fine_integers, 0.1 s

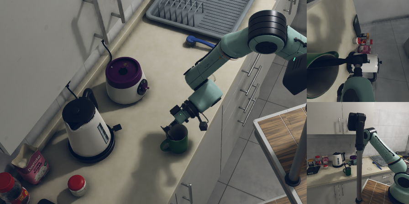R 381 559 150, -29 92 -27, -17 23 96, 40. Camera -424 697 1408, 60 -9 -80, -28 -95 -11
38143,55867,15000,4698,-23591,-18183,4000

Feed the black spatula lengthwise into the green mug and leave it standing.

38335,55211,15233,4699,-23581,-18197,4000
